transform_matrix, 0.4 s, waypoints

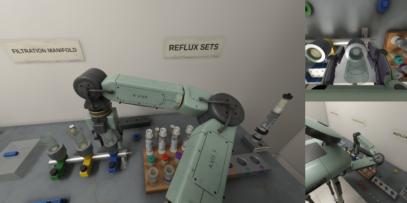R 545 130 973, 0 0 -100, 0 -100 0, 60. Base. Camera 245 -7 1353, 83 -7 -55, -8 -100 0
matrix: 1.000 0.004 -0.001 0.545 0.004 -1.000 0.002 0.130 -0.001 -0.002 -1.000 0.973; gripper: 0.060
base: 0.000 0.000 0.000

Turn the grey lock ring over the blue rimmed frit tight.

matrix: 0.638 0.770 -0.002 0.545 0.770 -0.638 0.000 0.130 -0.001 -0.001 -1.000 0.973
